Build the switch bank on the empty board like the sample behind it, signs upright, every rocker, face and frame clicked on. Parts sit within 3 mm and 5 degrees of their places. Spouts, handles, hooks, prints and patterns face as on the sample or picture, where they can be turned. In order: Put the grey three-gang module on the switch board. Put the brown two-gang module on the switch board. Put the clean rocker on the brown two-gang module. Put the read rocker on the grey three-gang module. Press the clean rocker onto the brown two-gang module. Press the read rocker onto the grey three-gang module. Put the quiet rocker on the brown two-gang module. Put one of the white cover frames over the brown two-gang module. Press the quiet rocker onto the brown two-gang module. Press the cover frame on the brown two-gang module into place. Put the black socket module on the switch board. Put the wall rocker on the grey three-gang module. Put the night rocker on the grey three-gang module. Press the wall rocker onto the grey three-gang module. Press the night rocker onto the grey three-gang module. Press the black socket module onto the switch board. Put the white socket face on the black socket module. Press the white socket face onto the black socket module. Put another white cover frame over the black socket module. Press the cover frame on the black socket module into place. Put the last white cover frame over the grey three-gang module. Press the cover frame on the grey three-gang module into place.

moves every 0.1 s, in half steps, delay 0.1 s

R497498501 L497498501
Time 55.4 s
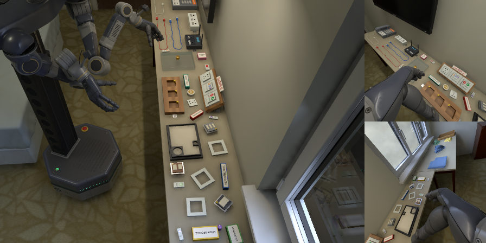C549 R444730486576559527516522404096t515488623i521606624m504606625r487607622l472604602e391760540 L482744600546577455456475414096t515512623i521394624m504394625r487393622l472396602e414749552

Lm500502500
Li498500500m500519499r500511501l500502501
R498500499 L498500499i496500500m500544485r500542494l502524507
Li495500500m502555462r502563467l506554496
Lm502541456r503551448l507561468
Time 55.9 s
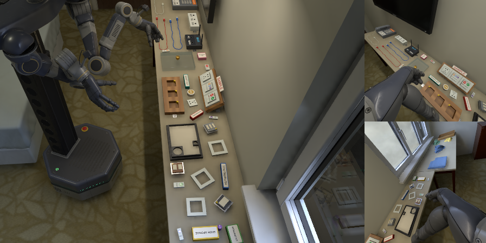C549 R444730486576559527516522404096t515488623i521606624m504606625r487607622l472604602e391760540 L482744600546577455456475414080t515512623i517394624m504439609r488437614l474423609e414749552

Li498500500m502518469l505539455
Ll501511465
Lm500501494l500499484
Lm500500495r500499495l500499494
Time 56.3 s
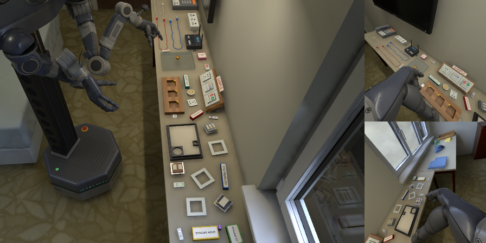C549 R444730486576559527516522404096t515488623i521606624m504606625r487607622l472604602e391760540 L482744600545577455456475414071t515512623i516395624m506457578r490461571l478461563e414749552

Rm500498500 Ll501500497
Ri498500500m500481499r500489501l500498501
Ri496500500m500456485r500458494l502476507 Lr500500499
Ri495500500m502445462r502437467l506446496
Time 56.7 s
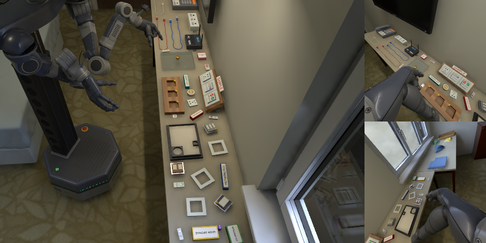C549 R444730486576559527516522404092t515488623i519606624m504584623r487590622l472598605e391760540 L482744600545577455456475414072t515512623i516395624m506456574r490460566l479461560e414749552

Rm502459456r503449447l507439468
Ri498500500m502482469r502476457l505461455
Rl501489465
Rm500499494l500501484
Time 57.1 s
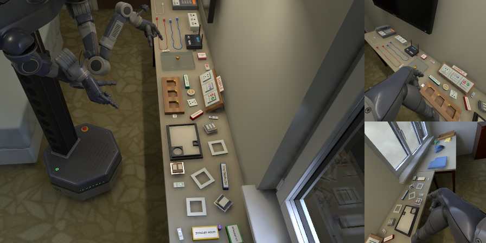C549 R444730486576559527516522404072t515488623i516605624m506544579r490539571l479538566e391760540 L482744600545577455456475414072t515512623i516395624m506456574r490460566l479461560e414749552

Rm500500495r500500498l500501494
Rr500501496l501500497 L498496499501502498500
Rr500501496 L503490499504506495500
Rr500500498 L510480495510512491500
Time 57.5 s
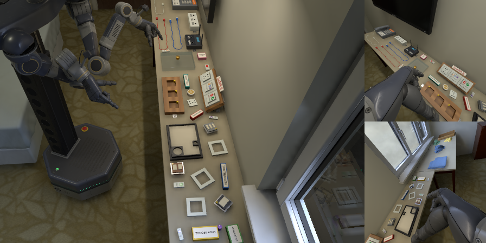C549 R444730486576559527516522404072t515488623i516605624m506544574r490540568l479539560e391760540 L482743600546577455454477414072t515512623i516395624m506456574r490460566l479461560e414750552

Rr500501499 L519468490517522483500
L525456486526532478500e507520520
L527444478534538472500e507524526
Rr500500499 L527434468541544464500e505524527
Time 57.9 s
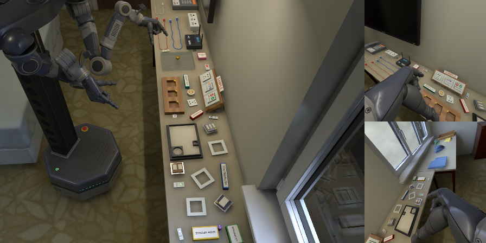C549 R444730486576559527516522404072t515488623i516605624m506544574r490540567l479539560e391760540 L488734597548578459434501425072t515512623i515395624m506456574r490460566l479461560e415753556

L524428458547550460500e503528531
L515456448540542468500e488536536
L507510443520528486500e462548539
L500552438504518501500e443556545
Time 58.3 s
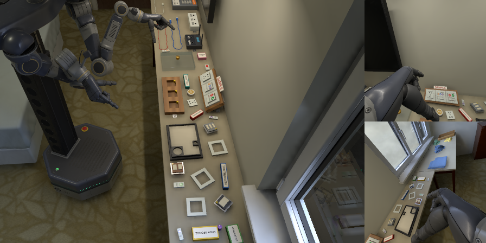C549 R444730486576559527516522404072t515488623i516605624m506544574r490540566l479539560e391760540 L492727586553577465419534453072t515512623i515394624m506456574r490460566l479461560e412761563

L494568438497516507500e436556555
L487574439498516510500e435552563
L481580444498516510500e438546568
L476582446498516512500e440540574
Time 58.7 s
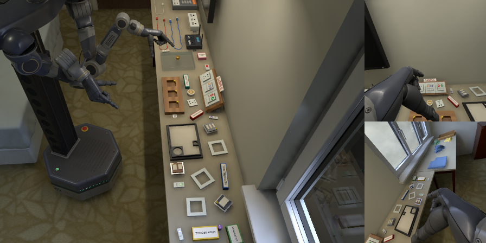C549 R444730486576559527516522404072t515488623i516605624m506544574r490540566l479539560e391760540 L490743573543580458411528463072t515512623i515394624m506456574r490460566l479461560e398772577

L471584453498516512500e446532580
L467582462498514512500e451526584
L464582471499512515500e457518584
L464578478499512515500
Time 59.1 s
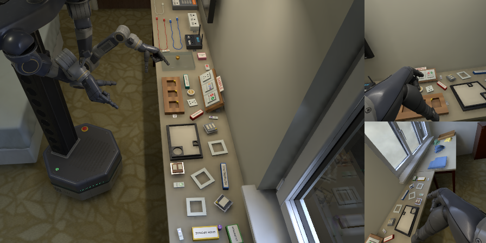C549 R444730486576559527516522404072t515488623i516605624m506544574r490540566l479539560e391760540 L483762564530583453406518472072t515512623i515394624m506456574r490460566l479461560e387778596

L463574486499510515500
L464568493499508515500
L467560498499506513500
L470550501500504511500
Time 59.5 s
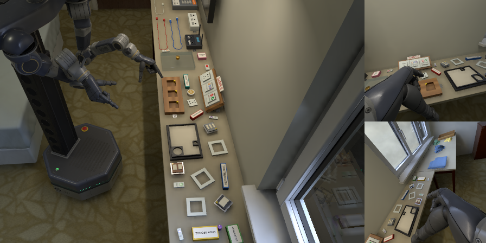C549 R444730486576559527516522404072t515488623i516605624m506544574r490540566l479539560e391760540 L475778562518586451403508478072t515512623i515394624m506456574r490460566l479461560e381778613

L474544505500504511500e492492555
L478536507499504508500e497490548
L483526506500502506500e497492535
L487516506500500504500e500494523
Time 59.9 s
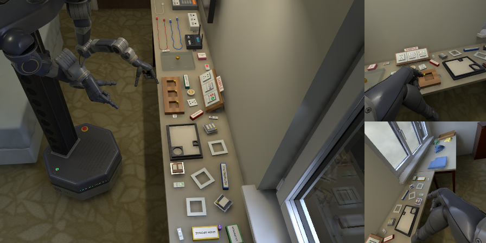C549 R444730486576559527516522404072t515488623i516605624m506544574r490540566l479539560e391760540 L470786563511586451402501480072t515512623i515394624m506456574r490460566l479461560e379776624

L491510501
L496504500
hold
hold
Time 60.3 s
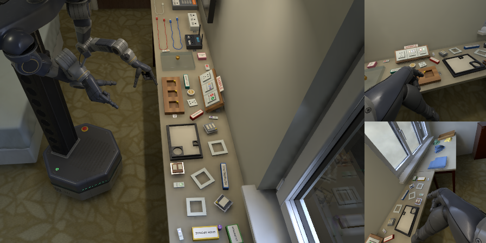C549 R444730486576559527516522404072t515488623i516605624m506544574r490540566l479539560e391760540 L469787563510587451402500480072t515512623i515394624m506456574r490460566l479461560e379776626

hold
hold
hold
L496496499
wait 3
B501499501
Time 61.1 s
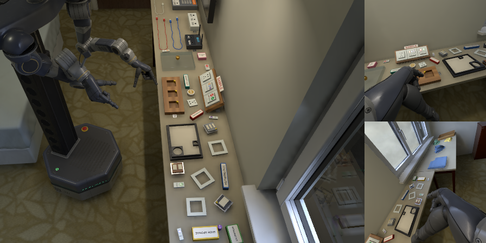C549 R444730486576559527516522404072t515488623i516605624m506544574r490540566l479539560e391760540 L469787563510587451402500480072t515512623i515394624m506456574r490460566l479461560e379776626

B505494504
B511487509
B518480515
B523474519
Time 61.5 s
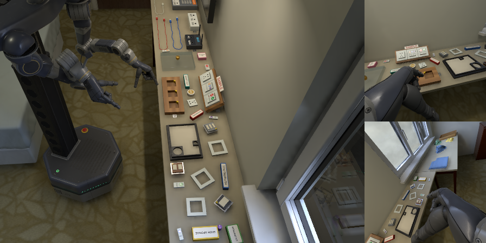C549 R448730483575559529519522404072t515488623i516605624m506544574r490540566l479539560e394760535 L471787561512586451403501477072t515512623i515394624m506456574r490460566l479461560e380776620

B529468523
B534463528
B538459531
B541456534
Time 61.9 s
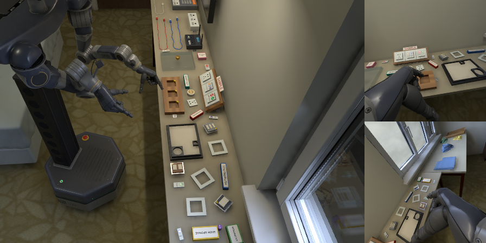C549 R464730471573559535527522406072t515488623i516605624m506544574r490540566l479539560e405760519 L480787551516587452405500469072t515512623i515394624m506456574r490460566l479461560e384776603

B543453536
B545451537
B546450538
B547450538
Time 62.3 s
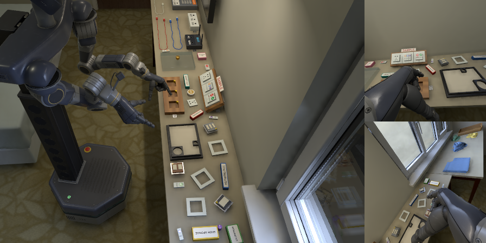C549 R486730458568559543537522410072t515488623i516605624m506544574r490540566l479539560e422760499 L493787539521587455409500459072t515512623i515394624m506456574r490460566l479461560e392776580

B546451537
B544453536
B541456534
B538459531
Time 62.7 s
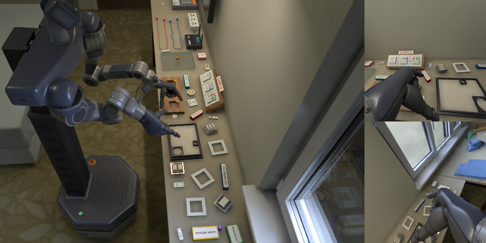C549 R510731447563559550547523415072t515488623i516605624m506544574r490540566l479539560e441760481 L508787529526587457414500449072t515512623i515394624m506456574r490460566l479461560e402776559

B533463527
B528469524
B523474520
B518480515
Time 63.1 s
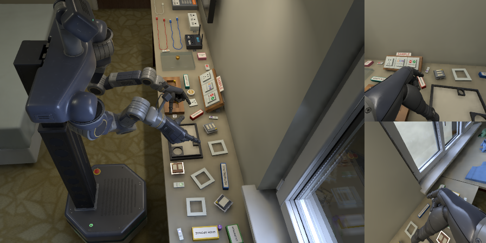C549 R526731442559559555553523419072t515488623i516605624m506544574r490540566l479539560e455760471 L518787523529587459418500443072t515512623i515394624m506456574r490460566l479461560e410775545

B512487510
B506494504
hold
hold
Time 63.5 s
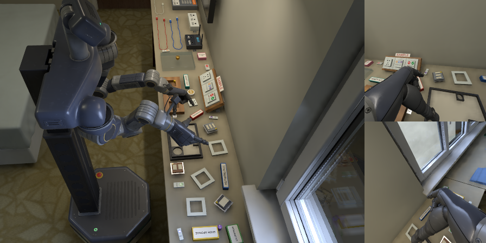C549 R530731441558559556555523419072t515488623i516605624m506544574r490540566l479539560e459760468 L520787521530587460419500441072t515512623i515394624m506456574r490460566l479461560e412775542

hold
hold
L501500496499500502500
hold
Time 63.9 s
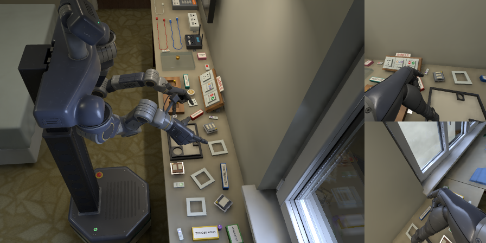C549 R530730441558559556555522419072t515488623i516605624m506544574r490540566l479539560e459760468 L520787522529587459419500441072t515512623i515394624m506456574r490460566l479461560e413776541

hold
hold
L506504500500502500500t500498500i500501500
L519510501500504500500t500490501i500509501
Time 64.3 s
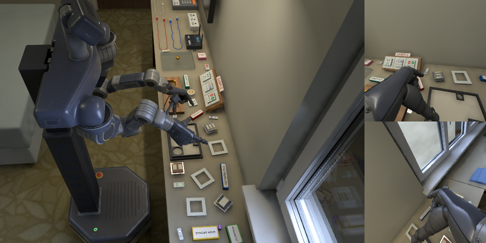C549 R530730441558559556555522419072t515488623i516605624m506544574r490540566l479539560e459760468 L521788522529587459419500442071t515512623i515395624m506456574r490460566l479461560e414776540

L537520503498508499500t500487501i500512501
L553528507499510497500t500485501i500516501
L571536510499512497500t500493501i500505501
L581544511497514497500t500493501i500508501m500500499r500500499l500500499
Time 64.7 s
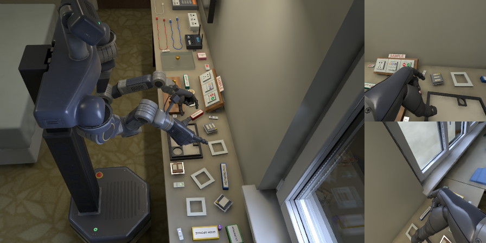C549 R530730441558559556555522419072t515488623i516605624m506544574r490540566l479539560e459760468 L532794523526586456415499448047t515496625i516411626m506456574r490460566l479461560e423779526

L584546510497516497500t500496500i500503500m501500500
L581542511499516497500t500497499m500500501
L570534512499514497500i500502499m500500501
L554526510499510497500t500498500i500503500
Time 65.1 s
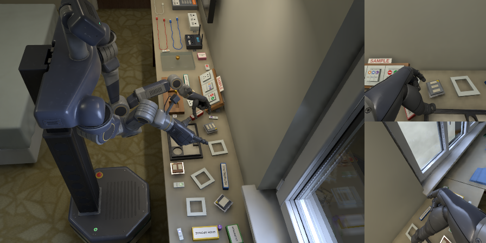C549 R530730441558559556555522419072t515488623i516605624m506544574r490540566l479539560e459760468 L550803525522584451409499459042t515492624i516414625m506456575r490460566l479461559e445775509

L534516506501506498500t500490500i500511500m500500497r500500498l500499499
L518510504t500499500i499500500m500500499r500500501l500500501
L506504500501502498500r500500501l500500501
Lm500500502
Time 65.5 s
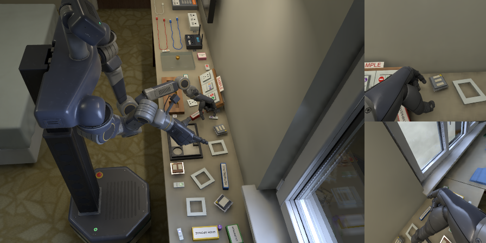C549 R530730441558559556555522419072t515488623i516605624m506544574r490540566l479539560e459760468 L555806526521584450407500462037t515489624i515417625m506456573r490460566l479461560e451773508

Lm500500501
hold
hold
L508500497
L520504493
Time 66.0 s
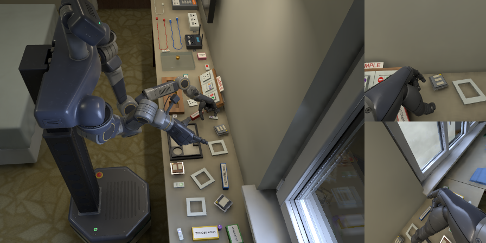C549 R530730441558559556555522419072t515488623i516605624m506544574r490540566l479539560e459760468 L556806526521584450407500462040t515491624i515416625m506457574r490460566l479461560e452773508

L537508488
L549512484502500501500
L553516479502502501500
L549520478
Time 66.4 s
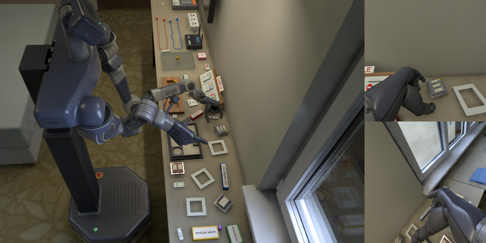C549 R530730441558559556555522419072t515488623i516605624m506544574r490540566l479539560e459760468 L566809522520584450407500463040t515491624i515416625m506457574r490460566l479461560e461768507

L534528477500500500500
L519532477e519488494
L507528481
L504522484
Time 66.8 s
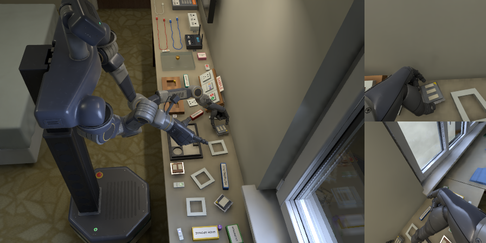C549 R530730441558559556555522419072t515488623i516605624m506544574r490540566l479539560e459760468 L572816518520584450407500463040t515491624i515416625m506457574r490460566l479461560e465766506

L502514490
L500506496
L499502497
hold
